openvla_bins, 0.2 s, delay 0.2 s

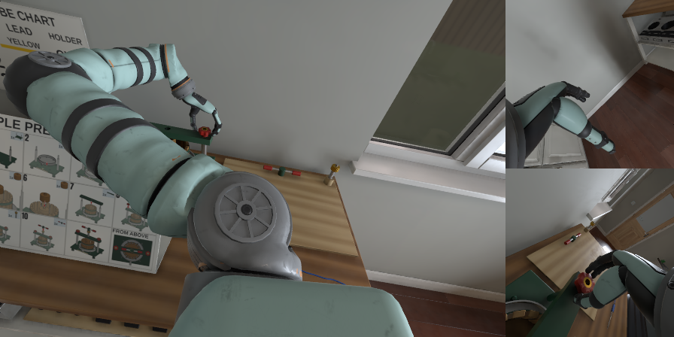R -145 -117 651, -15 77 62, 99 15 6, 42, tips 12 12 104, 18 67 105, 3 66 105. L -390 448 -222, -16 77 62, 98 18 3, 81, tips 13 10 103, 18 -89 104, 3 -89 105. Base. Head -85 38. Camera 1344, 17 -77 -62

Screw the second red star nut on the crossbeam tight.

128 129 128 141 68 80 137 129 128 128 128 128 128 128 128 128 128 128 128 128 128 128 255 128 128 128 128 128 128 128 128 128 128 128 128 128 128
